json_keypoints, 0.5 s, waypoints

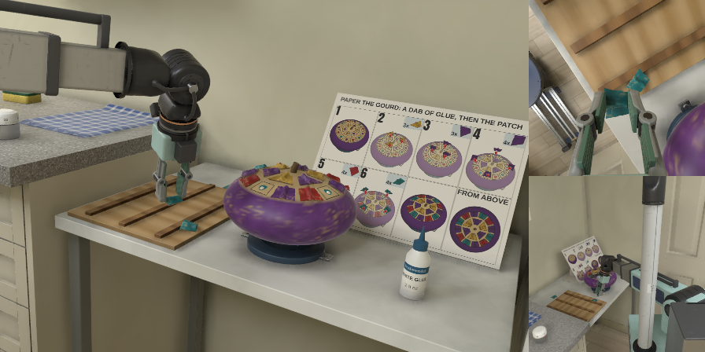R 543 389 900, -10 29 -95, 83 55 8, 27. Base. Camera 683 -514 1215, 3 96 -29, 100 -1 8
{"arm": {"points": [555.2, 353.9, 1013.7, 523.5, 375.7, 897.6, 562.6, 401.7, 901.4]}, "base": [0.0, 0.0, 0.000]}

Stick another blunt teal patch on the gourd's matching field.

{"arm": {"points": [662.7, 283.7, 1079.6, 651.1, 322.1, 964.4, 680.3, 351.5, 979.7]}, "base": [-0.1, 0.1, 0.000]}
